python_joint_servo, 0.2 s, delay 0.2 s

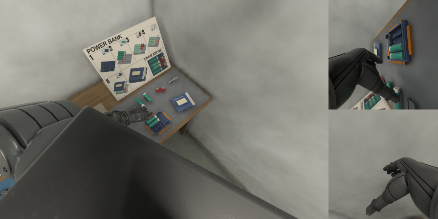R joints -23 141 60 124 -114 51 -7, 495 -46 638, 57 77 -27, 78 -62 -13, 81, tips 13 -10 103, 18 89 104, 3 90 105, -11 90 102, -24 88 86. L joints -42 63 -19 131 -30 -28 18, 308 262 61, 57 31 -76, -48 88 0, 55, tips 13 7 104, 13 -85 105, 5 -36 62, -8 -34 55, -18 -33 50. Torso joints 868. Base. Head 28 63. Camera 108 31 666, 40 21 -89, 47 -88 0
right.servo_j([-0.393, 2.457, 1.042, 2.163, -1.991, 0.891, -0.118])
right.gripper.move(0.081)
right.move_thumb(0.013, -0.010, 0.103)
right.move_index(0.018, 0.089, 0.104)
right.move_middle(0.003, 0.090, 0.105)
right.move_ring(-0.011, 0.090, 0.102)
right.move_little(-0.024, 0.088, 0.086)
left.servo_j([-0.726, 1.105, -0.326, 2.283, -0.516, -0.486, 0.307])
left.gripper.move(0.055)
left.move_thumb(0.013, 0.007, 0.104)
left.move_index(0.013, -0.085, 0.105)
left.move_middle(0.005, -0.036, 0.062)
left.move_ring(-0.008, -0.034, 0.055)
left.move_little(-0.018, -0.033, 0.050)
torso.move(0.868)
base.move(0.000, 0.000, 0.000)
head.move(0.487, 1.098)

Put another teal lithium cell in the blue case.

right.servo_j([-0.392, 2.457, 1.042, 2.164, -1.990, 0.891, -0.119])
left.servo_j([-0.516, 1.355, -0.331, 1.928, -0.556, 0.304, 0.340])
left.move_thumb(0.012, 0.007, 0.104)
left.move_index(0.014, -0.085, 0.105)
